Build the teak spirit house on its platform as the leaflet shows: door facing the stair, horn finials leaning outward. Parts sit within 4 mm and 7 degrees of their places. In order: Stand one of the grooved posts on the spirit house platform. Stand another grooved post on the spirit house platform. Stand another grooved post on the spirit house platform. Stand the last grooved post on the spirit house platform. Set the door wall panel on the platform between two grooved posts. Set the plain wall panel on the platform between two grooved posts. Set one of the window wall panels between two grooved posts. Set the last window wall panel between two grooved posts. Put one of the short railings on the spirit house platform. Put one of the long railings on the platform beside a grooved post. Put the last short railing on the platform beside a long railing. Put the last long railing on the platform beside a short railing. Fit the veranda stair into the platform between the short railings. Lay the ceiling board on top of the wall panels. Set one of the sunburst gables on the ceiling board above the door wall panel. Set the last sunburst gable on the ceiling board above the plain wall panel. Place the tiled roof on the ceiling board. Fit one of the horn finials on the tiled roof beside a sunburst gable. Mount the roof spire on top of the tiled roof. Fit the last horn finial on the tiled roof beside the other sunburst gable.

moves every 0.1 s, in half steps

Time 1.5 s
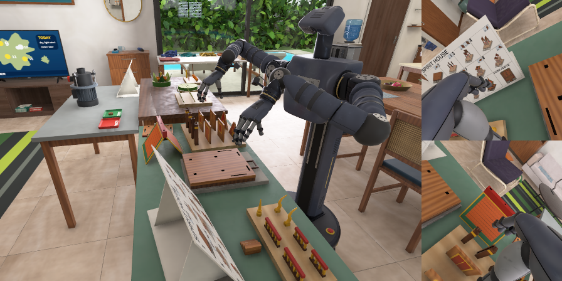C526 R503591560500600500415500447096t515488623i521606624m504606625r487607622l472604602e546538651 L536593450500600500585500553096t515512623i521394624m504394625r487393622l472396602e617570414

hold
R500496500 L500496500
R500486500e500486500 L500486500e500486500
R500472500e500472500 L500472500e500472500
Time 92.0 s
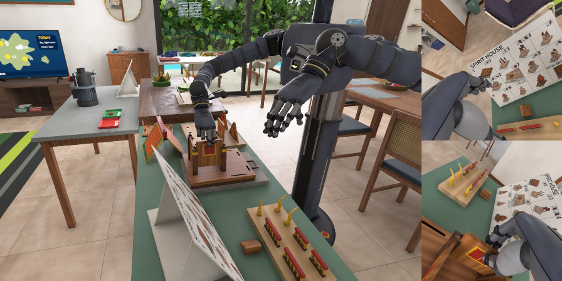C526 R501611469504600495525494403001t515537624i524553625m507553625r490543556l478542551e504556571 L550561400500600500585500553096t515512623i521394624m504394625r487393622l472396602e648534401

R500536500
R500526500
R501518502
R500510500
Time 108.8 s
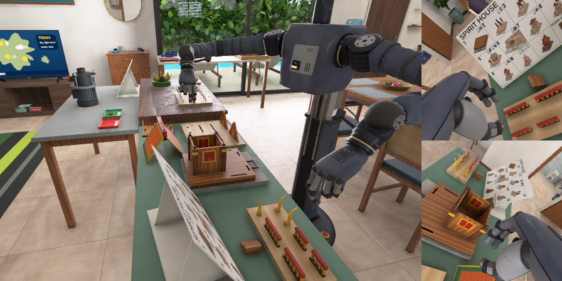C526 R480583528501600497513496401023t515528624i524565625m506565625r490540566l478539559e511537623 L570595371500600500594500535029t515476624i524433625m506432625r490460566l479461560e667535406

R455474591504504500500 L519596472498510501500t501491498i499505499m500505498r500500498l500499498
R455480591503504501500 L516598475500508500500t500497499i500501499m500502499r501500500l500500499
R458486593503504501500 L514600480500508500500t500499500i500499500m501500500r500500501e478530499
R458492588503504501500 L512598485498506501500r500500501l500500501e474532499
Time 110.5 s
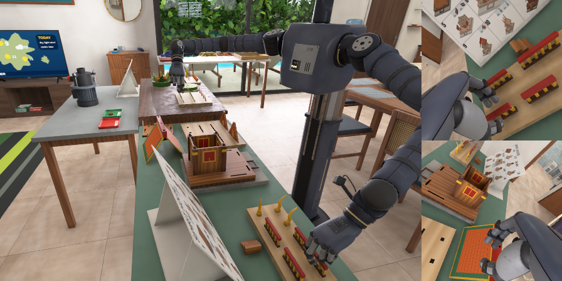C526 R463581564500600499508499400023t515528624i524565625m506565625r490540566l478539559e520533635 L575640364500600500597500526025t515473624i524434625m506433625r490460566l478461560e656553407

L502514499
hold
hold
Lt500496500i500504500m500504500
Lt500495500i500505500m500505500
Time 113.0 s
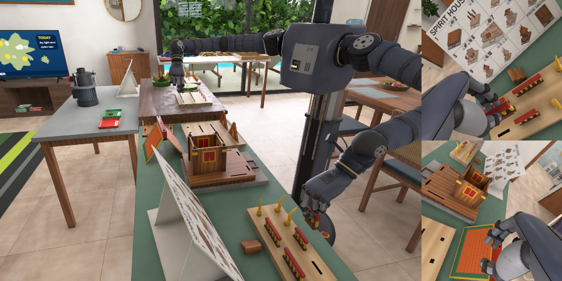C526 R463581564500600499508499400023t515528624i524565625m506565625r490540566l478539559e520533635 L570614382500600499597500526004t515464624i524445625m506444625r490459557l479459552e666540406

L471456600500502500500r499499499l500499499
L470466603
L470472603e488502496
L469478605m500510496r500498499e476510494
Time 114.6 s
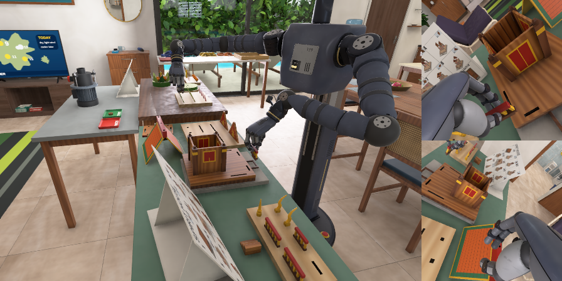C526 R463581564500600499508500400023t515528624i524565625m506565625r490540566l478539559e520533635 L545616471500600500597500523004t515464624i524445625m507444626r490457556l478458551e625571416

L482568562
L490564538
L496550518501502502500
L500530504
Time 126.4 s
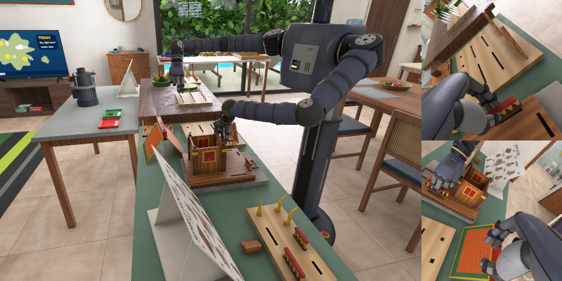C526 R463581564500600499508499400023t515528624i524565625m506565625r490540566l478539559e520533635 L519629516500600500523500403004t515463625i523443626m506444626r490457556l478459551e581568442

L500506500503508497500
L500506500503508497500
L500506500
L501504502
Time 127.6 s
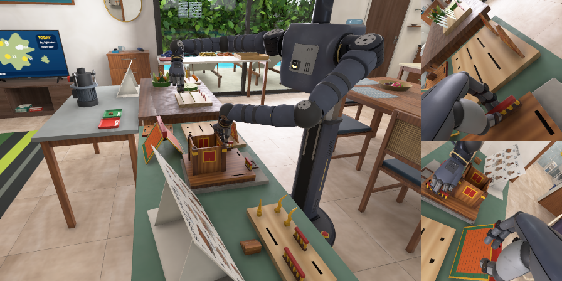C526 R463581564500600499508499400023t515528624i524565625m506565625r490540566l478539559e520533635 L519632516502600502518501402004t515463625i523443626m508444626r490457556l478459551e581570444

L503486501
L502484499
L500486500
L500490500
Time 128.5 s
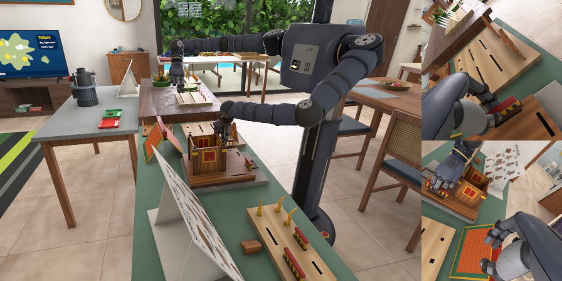C526 R463581564500600499508499400023t515528624i524565625m506565625r490540566l478539559e520533635 L519630516500600502519502402004t515463625i523443626m508444626r490457556l478459551e581569443

L502508499e505498492
L501506497501498502500
L499504498
L500506500
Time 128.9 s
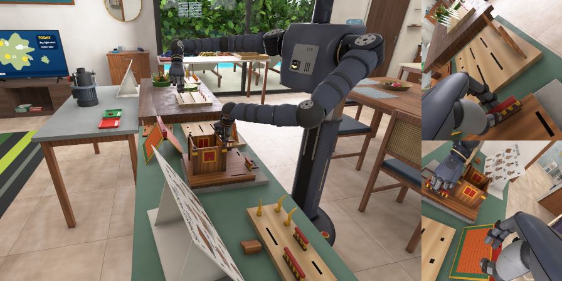C526 R463581564500600499508499400023t515528624i524565625m506565625r490540566l478539559e520533635 L519631516499600502520502402004t515463625i523443626m508444626r490457556l478459551e582569442

L500510500
L502512499
L500508500
L500504500i499511496m498512494
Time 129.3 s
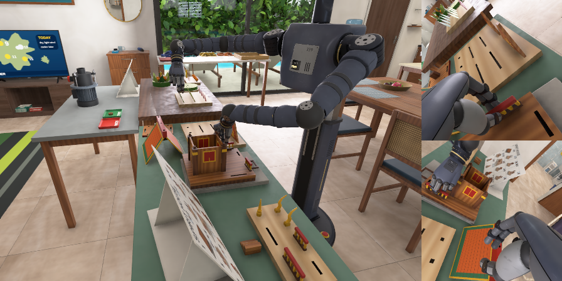C526 R463581564500600499508499400023t515528624i524565625m506565625r490540566l478539559e520533635 L519633516499600502520502402004t515463625i523443626m508444626r490457556l478459551e582570443

hold
hold
L500504500
L500508500
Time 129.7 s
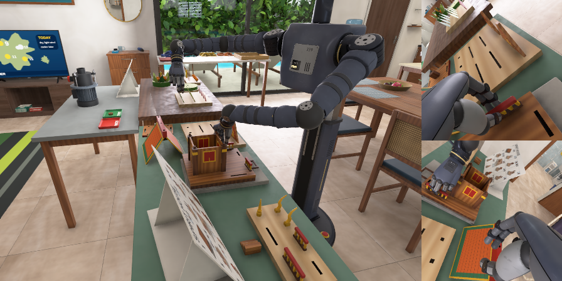C526 R463581564500600499508499400023t515528624i524565625m506565625r490540566l478539559e520533635 L519634516499600502520502402004t515463625i524444626m507444626r490457556l478459551e582570443

L500510500
L500508500t501484494i498508497m499509496
Lt500494498i499503499m499503499
L502502499t500501500i500499500m500499500
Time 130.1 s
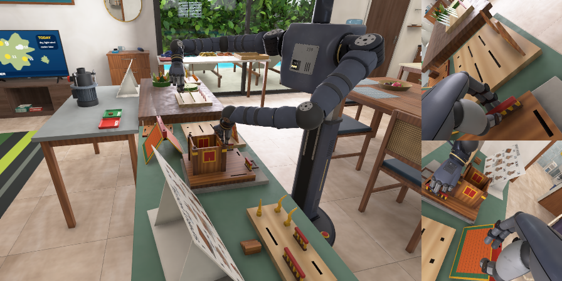C526 R463581564500600499508499400023t515528624i524565625m506565625r490540566l478539559e520533635 L519635516499600502520502402006t515464625i524443626m507444626r490457556l478459551e582570444

Lt500502500i500498500m500498500
Lt500503500i500496500m500496500
Lt500504500i500496500m500496500
Lt500508500i500491500m500490500r500502504l500500503
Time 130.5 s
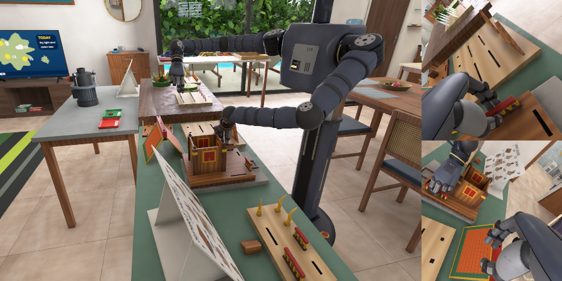C526 R463581564500600499508499400023t515528624i524565625m506565625r490540566l478539559e520533635 L519635516499600502520502402014t515468625i524439626m507439626r490457556l478459551e583571443

Lt500506500i500493500m500492499r500501503l500501503
Lm500495499r500502507l501502506
Ll500501504
Lr500500504l500500503
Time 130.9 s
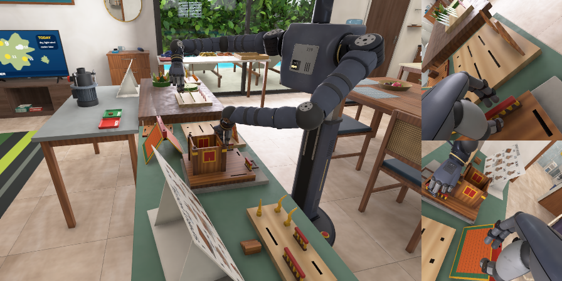C526 R463581564500600499508499400023t515528624i524565625m506565625r490540566l478539559e520533635 L519635516499600502520502402025t515473625i524433626m507433625r490460563l478460557e583571443

Lr500500502l500500502
L500496500r500500502
L500480500
L500458500r500500502l501500501
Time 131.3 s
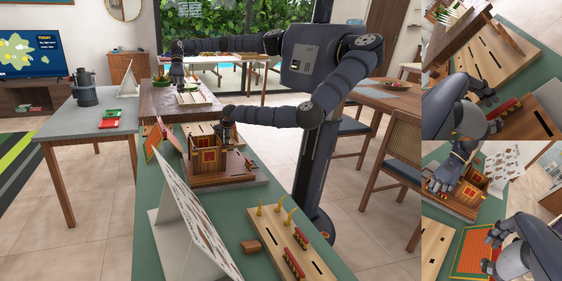C526 R463581564500600499508499400023t515528624i524565625m506565625r490540566l478539559e520533635 L519632516499600502520502402025t515473625i524433626m507433625r490459565l478460558e582570443

L500434500
L502416495
L510410475500496500500e503454456
L520418450500490500500l500501501e520454439
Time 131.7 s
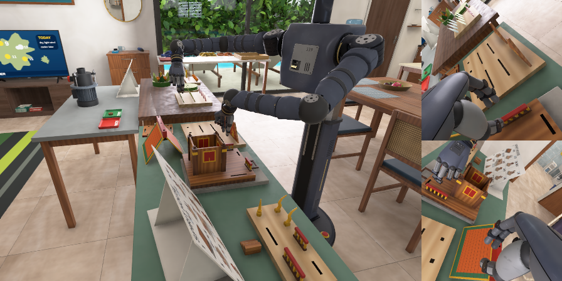C526 R463581564500600499508499400023t515528624i524565625m506565625r490540566l478539559e520533635 L520615513498600502523502403025t515473625i524433626m507433625r490459566l479460559e582563437

L530436425499480498500
L536456408501472497500
L540470400501466497500
L540480400499462498500
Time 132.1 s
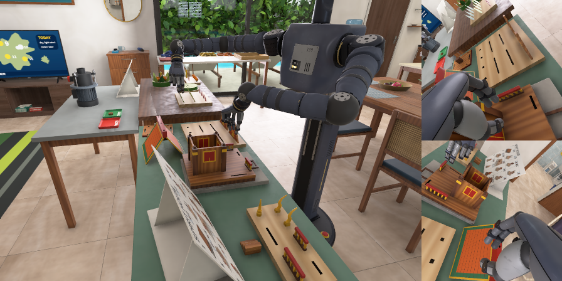C526 R463581564500600499508499400023t515528624i524565625m506565625r490540566l478539559e520533635 L527606496499600502540502408025t515473625i524433626m507433625r490459566l479461560e595557421

L539486398499462498500
L541492397499462498500e593478446
L541494397499462498500e597474451
L541498397499462498500
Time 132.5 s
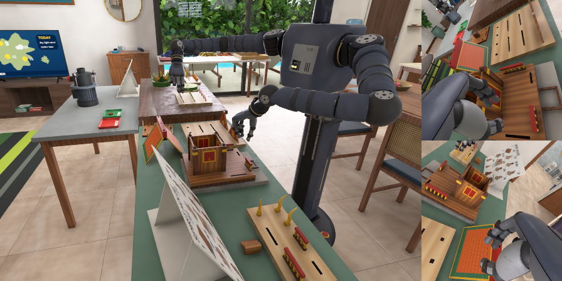C526 R463581564500600499508499400023t515528624i524565625m506565625r490540566l478539559e520533635 L537604471499600501567502426025t515473625i524433626m507433625r490459566l479461560e615552409

L538500396500462500500
L539504398499462498500
L541506397499462498500
L541508397499462498500
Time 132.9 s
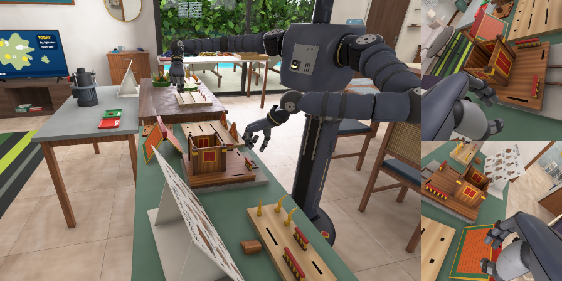C526 R463581564500600499508499400023t515528624i524565625m506565625r490540566l478539559e520533635 L545605449499600501585501448025t515473625i524433626m507433625r490459566l479461560e635548404

L538512396499462498500
L538514396499464498500
L539518398497464499500e566476501
L540520400498462501500e561474503
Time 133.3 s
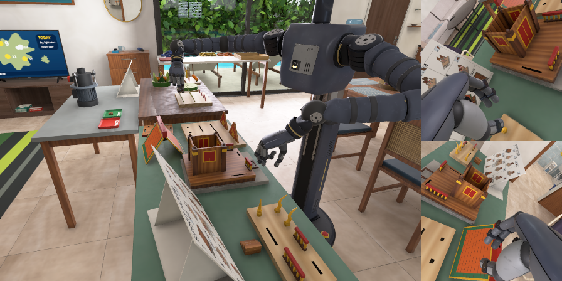C526 R463581564500600499508499400023t515528624i524565625m506565625r490540566l478539559e520533635 L553608427500600500596500473025t515473625i524433626m507433625r490459566l479461560e651544403

L539524398500462500500e551478505
L539526398499462498500
L539532403499462498500
L537538403499462498500
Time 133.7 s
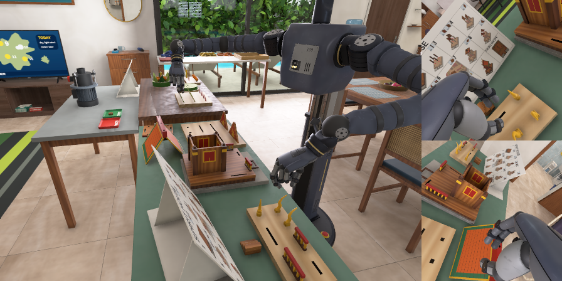C526 R463581564500600499508499400023t515528624i524565625m506565625r490540566l478539559e520533635 L562614406501600500600499501025t515473625i524433626m507433625r490459566l479461560e660540404

L535546406497464499500
L533554411498468501500
L530562425500474500500
L525568440500482500500
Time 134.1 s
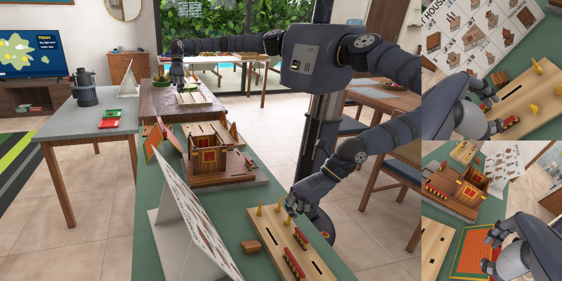C526 R463581564500600499508499400023t515528624i524565625m506565625r490540566l478539559e520533635 L568625390501600501598499521025t515473625i524433626m507433625r490459566l479461560e662542405

L514562463498490501500
L506550483
L502526495
L500508500
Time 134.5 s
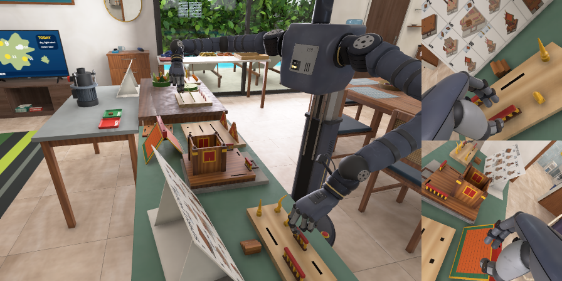C526 R463581564500600499508499400023t515528624i524565625m506565625r490540566l478539559e520533635 L570635385501600500597499525025t515473625i524433626m507433625r490459566l479461560e659546406

hold
hold
L502516499
L502530499
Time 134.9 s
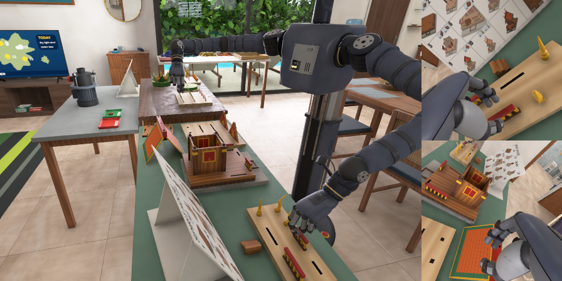C526 R463581564500600499508499400023t515528624i524565625m506565625r490540566l478539559e520533635 L570637385501600500597499525025t515473625i524433626m507433625r490459566l479461560e659546406

L500534500501500497500
L500524500
L500514500
hold
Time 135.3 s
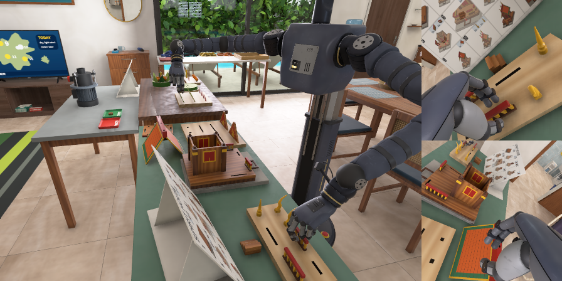C526 R463581564500600499508499400023t515528624i524565625m506565625r490540566l478539559e520533635 L570642385502600500597498525025t515473625i524433626m507433625r490459566l479461560e657549406

hold
Lt500494500i500505500m500504500
Li500506500m500505500
Lt500494500i500506500m500505500
Lt500494500i500506500m500505500
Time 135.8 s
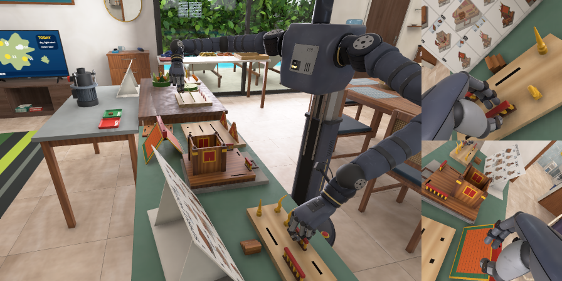C526 R463581564500600499508499400023t515528624i524565625m506565625r490540566l478539559e520533635 L570642385502600500597498525015t515468625i524438626m507437625r490459566l479461560e657549406

Lt500495500i500506500m500505500
Lt500494500i500506500m500505500
Li500505500m500506500
Lt500497499i499503499m499501500
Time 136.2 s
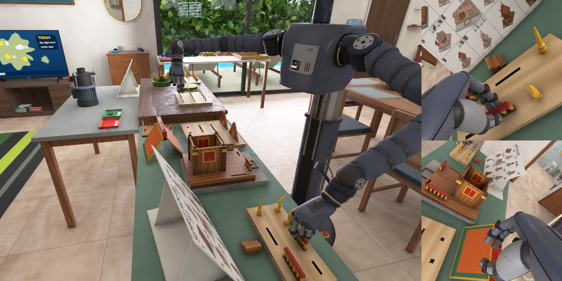C526 R463581564500600499508499400023t515528624i524565625m506565625r490540566l478539559e520533635 L570642385502600500597498525007t515465626i525443626m507442626r490459566l479461560e657549406

Lt501489496i498506498m499504498r500500499l500499499
Lt502480493i498509496m499507496r500500497l501500497
L502498499t503475490i497512495m499510494
L500486500t503477491r500500497l501500497
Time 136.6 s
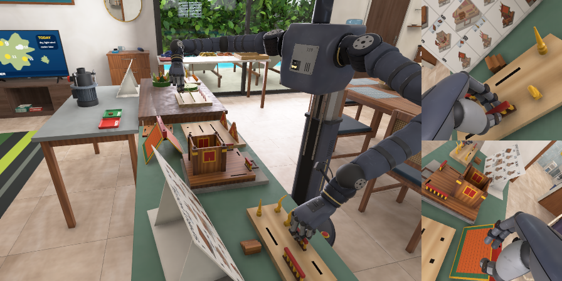C526 R463581564500600499508499400023t515528624i524565625m506565625r490540566l478539559e520533635 L570642385502600500597498525005t515463625i524444626m506443625r490459564l479461558e657549406

L500468500t503477490i497513495m499510495r500500497l501500497
L500446500t503477491
L500430500r500500497l500500498
L497414510r500500497l500500498
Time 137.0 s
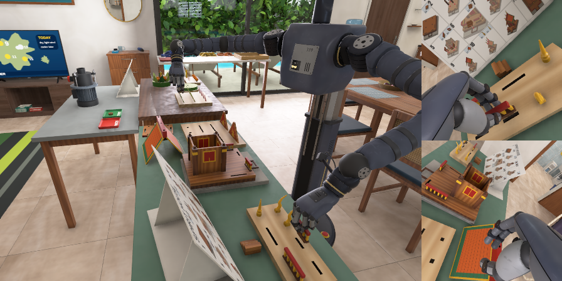C526 R463581564500600499508499400023t515528624i524565625m506565625r490540566l478539559e520533635 L570631385502600500597499525004t514463625i524444626m505443625r490460561l479461555e661544405

L494404524
L485414552r500499497l500499498
L476434579e510476498
L472454598500500500500
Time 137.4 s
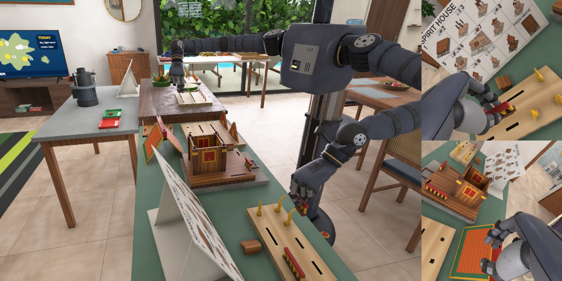C526 R463581564500600499508499400023t515528624i524565625m506565625r490540566l478539559e520533635 L567614395501600500597499525004t514463625i524444626m505443625r490459558l479460552e665538405

L470466603
L469478607r499499499l500499499
L471482607
L470488609
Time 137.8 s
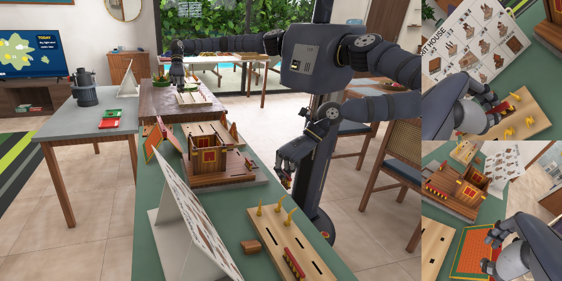C526 R463581564500600499508499400023t515528624i524565625m506565625r490540566l478539559e520533635 L561608417501600499597499525004t514463625i524444626m505443625r490458557l478459551e660541405

L470492609t503477491r500499499l500499499
L468494610500502500500
L468496610e426546502
L470500609e415548508
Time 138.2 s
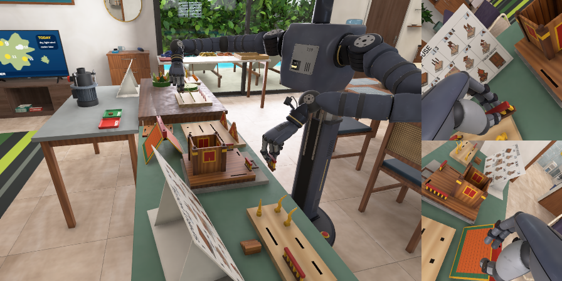C526 R463581564500600499508499400023t515528624i524565625m506565625r490540566l478539559e520533635 L554607441501600500597499525004t514463625i524444626m505443625r490457556l478458550e647550405

L470504609e410554516
L468506610e405556525
L470510609500502500500
L469512607
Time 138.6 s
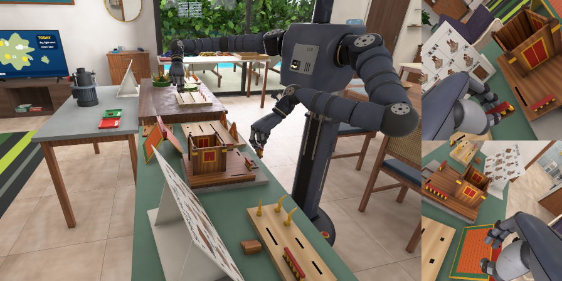C526 R463581564500600500508500400023t515528624i524565625m506565625r490540566l478539559e520533635 L548608464501600500597499524004t514463625i524444626m505443625r490457556l478458550e626562410

L469516607
L469520607e410550561
L471526607501500502500e417546569
L472532604e428544576
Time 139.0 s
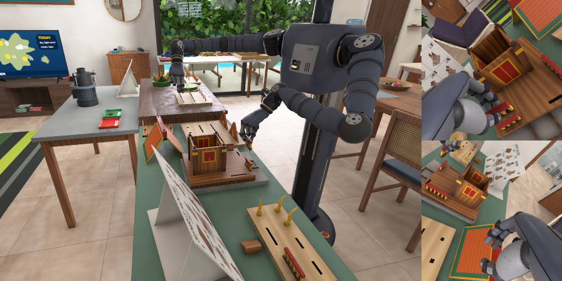C526 R463581564500600500508500400023t515528624i524565625m506565625r490540566l478539559e520533635 L541612487500600500597500524004t514463625i524444626m505443625r490457556l478458550e607573424

L474540601e440544580
L476548590500502500500e455538574
L480556573e470534564
L488554547e488526543
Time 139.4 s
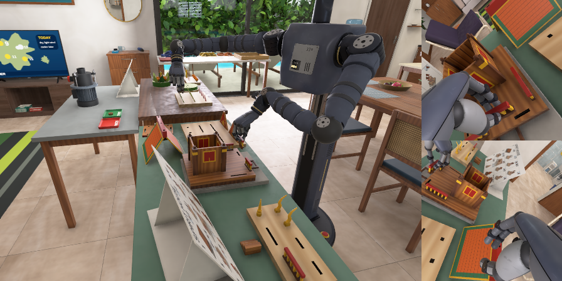C526 R463581564500600499508499400023t515528624i524565625m506565625r490540566l478539559e520533635 L536622506501600500597499523004t514463625i524444626m505443625r490457556l478458550e597581440

L496546523e500518523
L498528507e503508508
hold
hold
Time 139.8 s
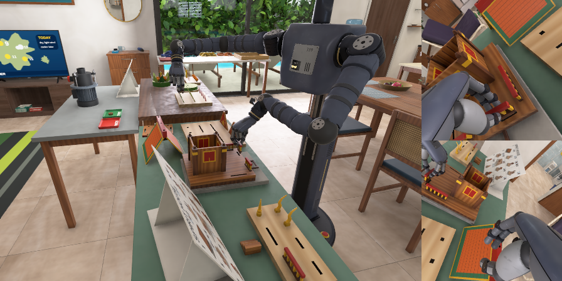C526 R463581564500600499508499400023t515528624i524565625m506565625r490540566l478539559e520533635 L535629509501600500597500523004t514463625i524444626m505443625r490457556l478458550e597584443

hold
hold
L500502500501498502500
L500506500503494503500
L500508500503492503500
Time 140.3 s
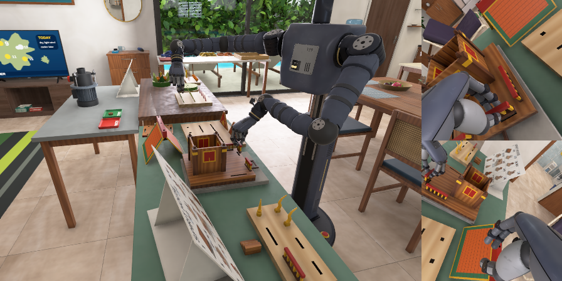C526 R463581564500600499508499400023t515528624i524565625m506565625r490540566l478539559e520533635 L535629509499600501597500525004t514463625i524444626m505443625r490457556l478458550e597584443

L500506500503494501500
L501506502501496502500
L500506500
L500506500
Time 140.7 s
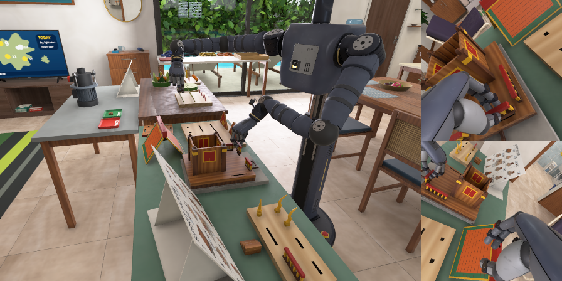C526 R463581564500600499508499400023t515528624i524565625m506565625r490540566l478539559e520533635 L535631509498600502596502528004t514463625i524444626m505443625r490457556l478458550e598585444

L500506500
L500508500
L502512499
L502510499
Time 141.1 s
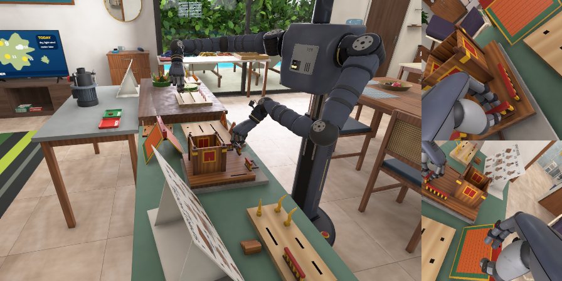C526 R463581564500600499508499400023t515528624i524565625m506565625r490540566l478539559e520533635 L535633509498600502596501528004t514463625i524444626m505443625r490457556l478458550e599586444

hold
hold
hold
L500504500
L500510500
